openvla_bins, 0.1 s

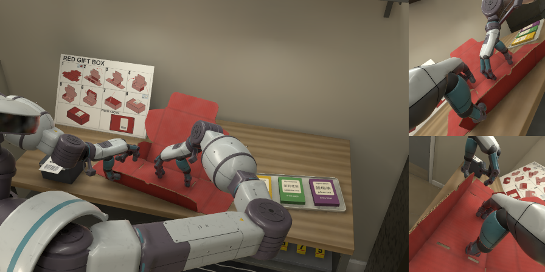R -112 151 1549, -3 81 59, -90 -28 33, 91, tips 23 1 153, 30 110 154, 6 114 155. L -275 110 1510, 24 60 77, -67 67 -31, 44, tips 25 -12 145, 22 -99 144, 9 -54 93. Base. Camera 1057, 2 -81 -59

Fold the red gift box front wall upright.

127 126 124 129 129 127 201 128 130 128 128 128 128 128 128 128 117 127 124 124 137 139 84 128 126 127 128 128 128 128 128 128 128 128 128
